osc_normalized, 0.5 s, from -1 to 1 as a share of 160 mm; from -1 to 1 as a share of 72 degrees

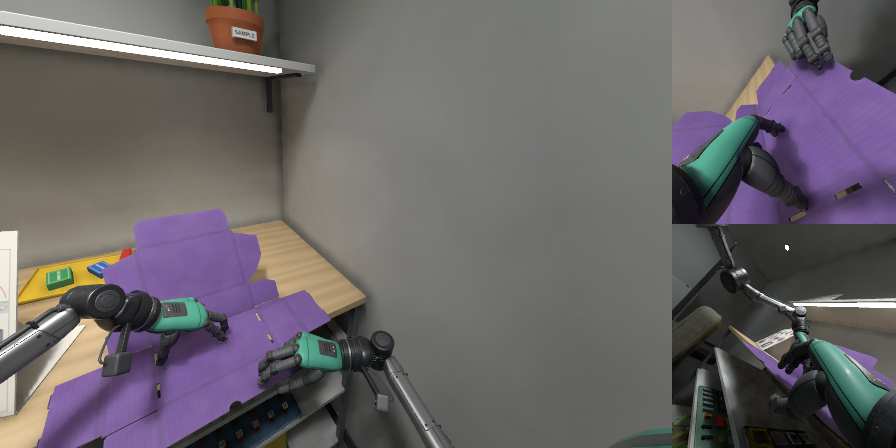R 475 -98 1, 20 78 -59, 15 57 81, 41, tips 15 19 124, 24 75 125, 6 75 126, -10 40 66, -21 39 60. L 606 39 17, 21 2 -98, -18 98 -2, 96, tips 15 12 123, 24 -104 125, 6 -106 125, -10 -40 66, -21 -39 59. Base. Head -26 17. Camera 152 -41 490, 81 -42 -42, -43 -90 6

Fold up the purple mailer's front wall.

[0.041, 0.040, 0.228, -0.045, 0.010, 0.010, 0.14, 0.000, 0.000, 0.000, 0.000, 0.000, 0.000, 0.000, 0.000, 0.000, 0.000, 0.000, 0.000, 0.000, 0.000, 0.000, -0.001, -0.001, -0.062, 0.000, 0.000, 0.000, -1.00, 0.000, 0.000, 0.000, 0.000, 0.000, 0.000, 0.006, -0.011, 0.000, 0.000, 0.000, 0.000, 0.000, 0.000, 0.000, 0.000, 0.000, 0.000, 0.000, 0.000]
